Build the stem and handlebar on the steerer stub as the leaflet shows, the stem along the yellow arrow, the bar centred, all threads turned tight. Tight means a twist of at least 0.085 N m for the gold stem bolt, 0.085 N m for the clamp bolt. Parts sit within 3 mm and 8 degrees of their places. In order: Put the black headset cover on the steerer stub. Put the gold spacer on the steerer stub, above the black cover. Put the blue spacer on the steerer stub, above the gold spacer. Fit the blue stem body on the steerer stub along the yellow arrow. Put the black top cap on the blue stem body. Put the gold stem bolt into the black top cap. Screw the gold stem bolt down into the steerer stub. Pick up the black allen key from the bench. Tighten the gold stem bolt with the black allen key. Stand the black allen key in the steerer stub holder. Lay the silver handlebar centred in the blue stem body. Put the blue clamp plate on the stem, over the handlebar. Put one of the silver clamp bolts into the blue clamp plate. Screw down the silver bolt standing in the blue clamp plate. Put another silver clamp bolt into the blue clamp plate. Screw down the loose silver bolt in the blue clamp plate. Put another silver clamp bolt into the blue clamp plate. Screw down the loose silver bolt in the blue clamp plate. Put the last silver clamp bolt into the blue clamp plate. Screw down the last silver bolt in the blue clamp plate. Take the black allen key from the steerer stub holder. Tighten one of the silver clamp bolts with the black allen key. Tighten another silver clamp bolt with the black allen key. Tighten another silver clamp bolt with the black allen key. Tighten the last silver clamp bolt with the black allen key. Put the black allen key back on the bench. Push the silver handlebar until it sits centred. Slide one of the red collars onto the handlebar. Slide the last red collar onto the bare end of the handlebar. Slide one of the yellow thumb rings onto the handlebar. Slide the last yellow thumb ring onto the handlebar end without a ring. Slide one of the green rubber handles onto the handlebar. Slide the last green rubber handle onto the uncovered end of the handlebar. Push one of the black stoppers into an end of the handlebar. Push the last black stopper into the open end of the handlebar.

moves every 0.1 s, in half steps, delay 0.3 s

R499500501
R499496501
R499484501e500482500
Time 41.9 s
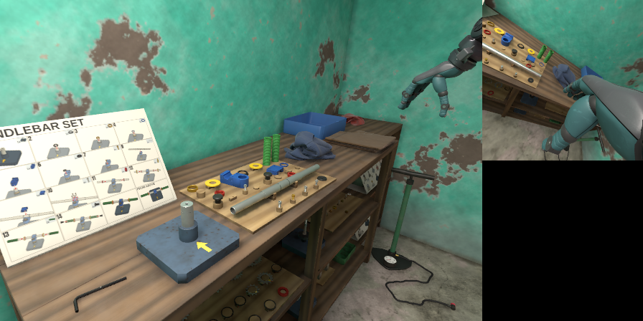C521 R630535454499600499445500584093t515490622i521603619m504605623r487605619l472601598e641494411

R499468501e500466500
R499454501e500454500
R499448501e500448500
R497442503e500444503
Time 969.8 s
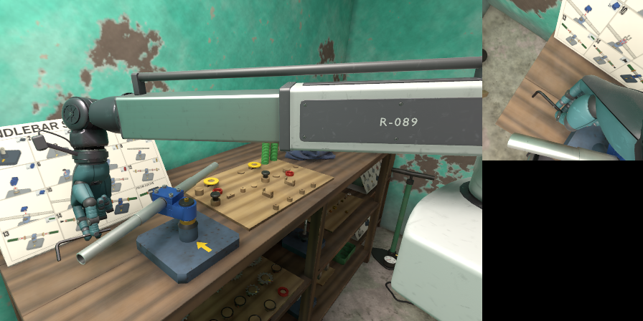C521 R430585366544562435450577540001t514540622i523557622m505555623r492528564l483531556e448529383

R512532486t500512495m500491496
R512530486
R512528486500502500500
R509526489
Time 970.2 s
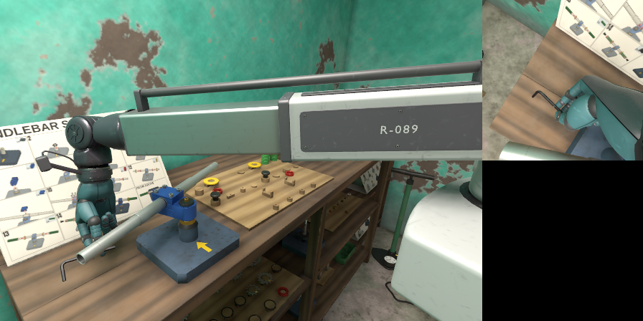C521 R432592362544562435451577541001t514540622i523557622m506555623r492528564l483531556e451536380

R509524492
R506522495
R503516497
R501508501
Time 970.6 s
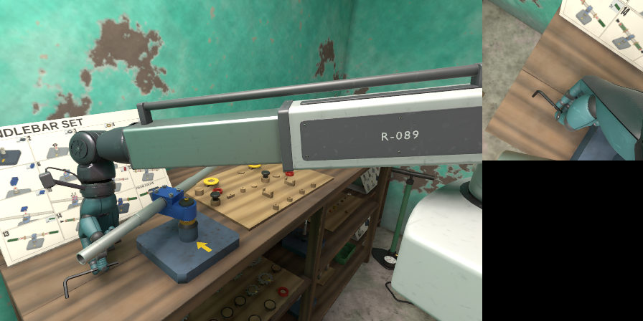C521 R434599359543562435452577542001t514540622i523557622m506554623r492528564l483531556e453541377

hold
hold
hold
R500500503
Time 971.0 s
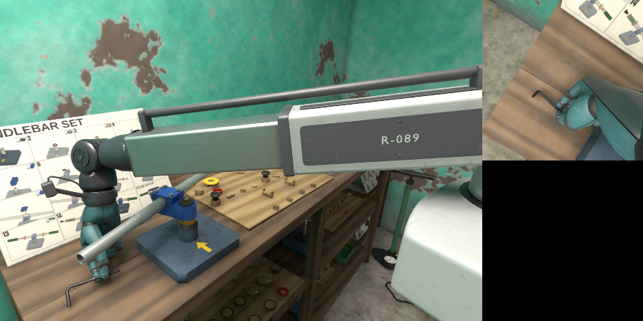C521 R434601359543562435452577542001t514540622i523557622m506554623r492528564l483531556e453543376

Rt500510496i500497499m500494497
Rt500503499i500499500m500498499
R501500501t500499500i500501500m500501500r500500499
Rr500500499
Rt500499500i500501500m500501500r499500500
Ri500501501m500501500r499500500
Rt500497500i500503501m500503500r500500499
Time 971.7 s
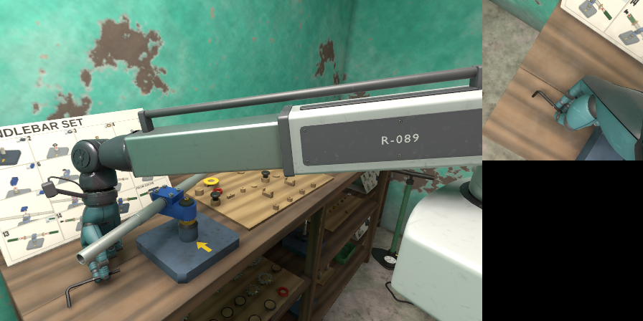C521 R434601359543562435452577542004t515538623i523558622m506556623r493528564l483531556e453544376

Rt499496500i500504501m500504500r500500499
hold
hold
Rt500499500m500502500r500501505l500500502
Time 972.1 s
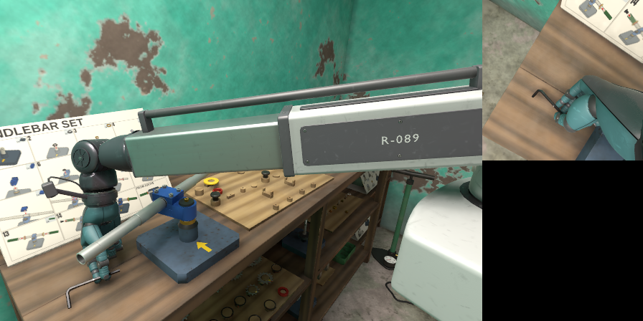C521 R434601359543562435452577542009t514536623i523561623m506558623r492528564l483531556e453544376

Rr499501506l500500509
Rt501499500i501499500l500500506
Rr499502508l499501509
R500498503r500502506l499501505
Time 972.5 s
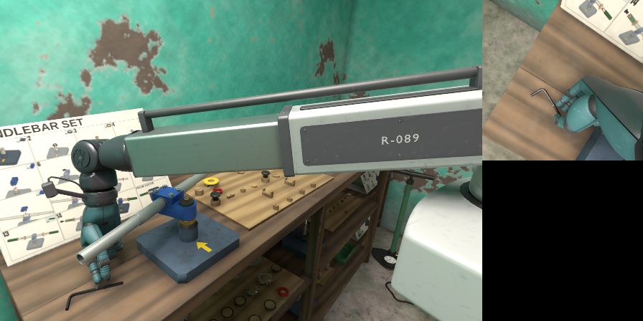C521 R434601359543562435452577542013t514534622i523563623m506561623r492529568l483531559e453544376

R497496508r500502505
R493494512r500501503l500501502
R491492514l500501504
R492492515
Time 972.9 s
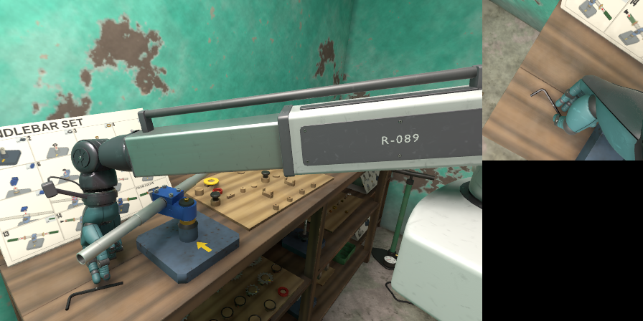C521 R434601359543562435452577542013t515533623i524562623m506561623r492531576l482532567e453543377

R492492515
R494492514
R492490515
R491486517
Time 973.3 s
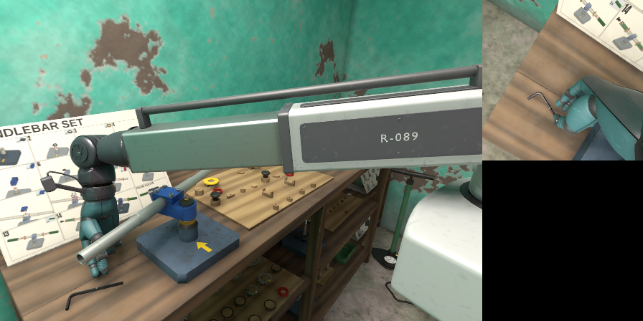C521 R432600362543562435452577542013t515533623i524562623m506561623r492532578l482533570e451542380

R490478515
R491468514
R492462515
R492464515
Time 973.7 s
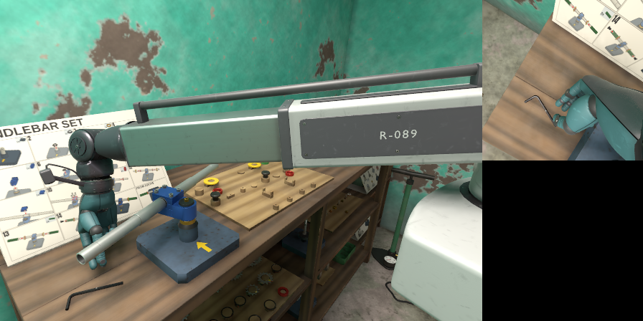C521 R430596365543562435452577542013t515533623i524562623m506561623r492532578l482533570e449539382

R495480510
hold
hold
R501498501
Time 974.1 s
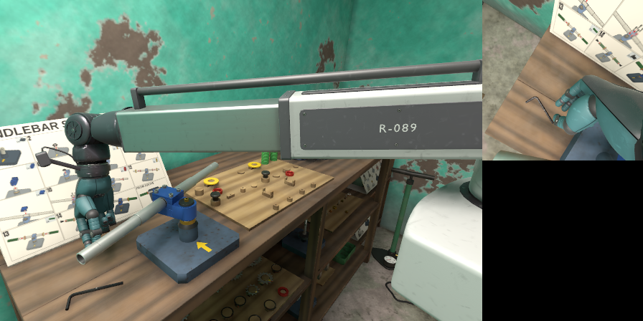C521 R428590368543563435451577542013t515533623i524562623m506561623r492532578l482533570e447534384

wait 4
Rt500499500i500502500
Rt500490501i499512501m499494496
Rt500475502i498527500m499484486
Rt500465501i495535497m500479473
Rt500467498i495530495m500483471
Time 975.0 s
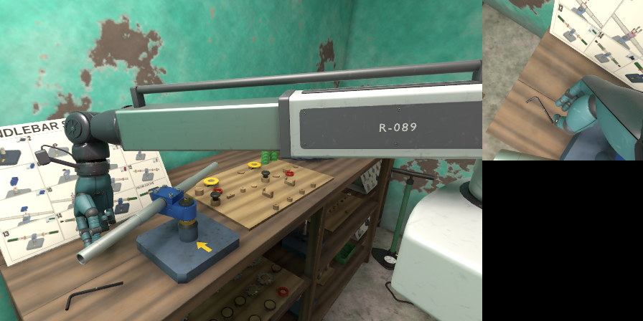C521 R428590368543562435451577542017t515531623i524565623m506560622r492532578l482533570e447533384

Rt500478497i494517495m501490480
hold
Rm501498495
hold
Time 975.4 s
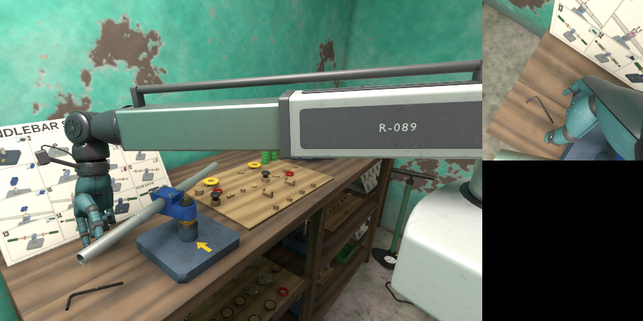C521 R428590368543562435451577542061t515494623i518602619m506538592r492532578l482533570e447533384

R507488507501498501500t500504500i499497501
R514466517t500507500i499494502m500500499
R519442529504496502500t500510500i499491503
R526424539506494503500t500511500i500492502
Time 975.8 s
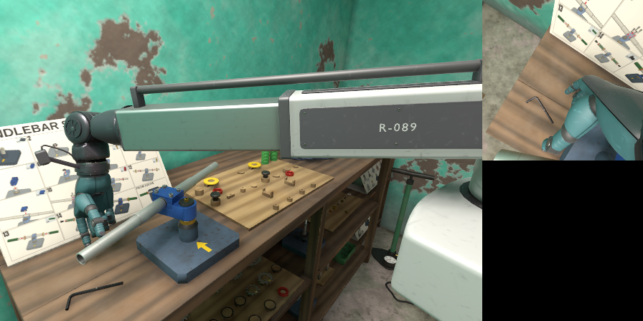C521 R429589368544563436451577542064t515491622i516603618m507536587r492532578l482533570e448533384

R532418549505492506500t500511500i500494502
R540426561508490506500t500511500i500493501
R546442569511488509500t500510500i500493501
R551460578512486510500t500508500i500491501
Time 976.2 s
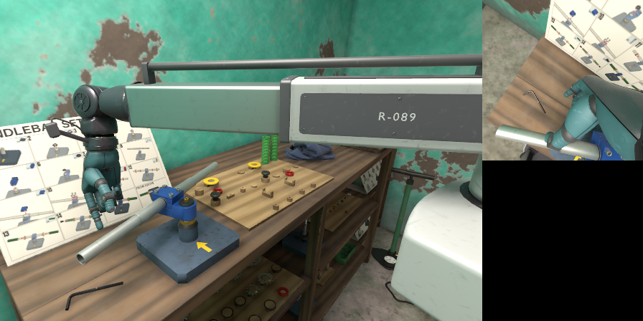C521 R434574376544567440447573543046t515503622i515593621m506536587r492532578l482533570e454519389

R557476584515482510500t500506500i500492501
R558490585517482512500t500504500i500491501
R558496585517482512500t500504500i500492500
R558498585518480513500t500504500i500496500
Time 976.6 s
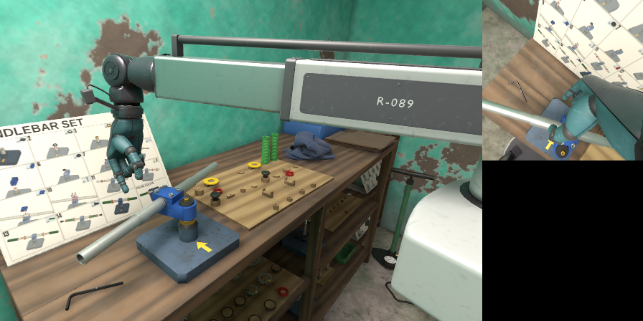C521 R445564393544576452437564543031t515514622i515583623m506536587r492532578l482533570e466509398

R558500585518480513500t500506500i500499500
R561502586518482513500t500501500i500498500
R559508584517484512500i500496500
R558518583514486509500t500501500
